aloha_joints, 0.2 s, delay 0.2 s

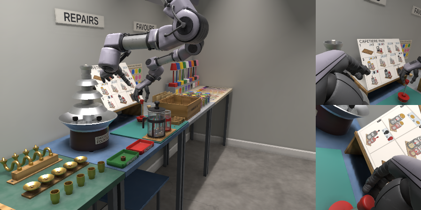R joints -12 24 83 59 -50 -64, 342 -362 165, 0 -2 -100, 72 69 -1, 33, tips 15 23 124, 23 71 125, 5 71 125, -11 40 66, -27 38 59. L joints -45 5 131 68 -55 -30, 200 82 361, -6 -73 -68, -92 31 -25, 96, tips 15 10 124, 26 -103 125, 5 -104 125, -16 -104 121, -39 -101 104. Torso joints 767. Base. Camera -454 1042 513, 43 -88 -23, -90 -44 1
[-0.786, 0.096, 2.286, 1.194, -0.955, -0.519, 1.00, 0.015, 0.010, 0.124, 0.026, -0.103, 0.125, 0.005, -0.104, 0.125, -0.016, -0.104, 0.121, -0.039, -0.101, 0.104, -0.203, 0.420, 1.449, 1.021, -0.875, -1.116, 0.35, 0.015, 0.023, 0.124, 0.023, 0.071, 0.125, 0.005, 0.071, 0.125, -0.011, 0.040, 0.066, -0.027, 0.038, 0.059, 0.767, 0.000, 0.000, 0.000]

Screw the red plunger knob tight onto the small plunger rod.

[-0.785, 0.094, 2.287, 1.190, -0.958, -0.515, 1.00, 0.015, 0.010, 0.124, 0.026, -0.104, 0.125, 0.005, -0.104, 0.125, -0.016, -0.104, 0.121, -0.040, -0.101, 0.104, 0.116, 0.392, 1.110, 1.033, -1.468, -1.955, 0.35, 0.015, 0.023, 0.124, 0.023, 0.071, 0.125, 0.005, 0.072, 0.125, -0.012, 0.041, 0.066, -0.027, 0.038, 0.059, 0.767, 0.000, 0.000, 0.000]
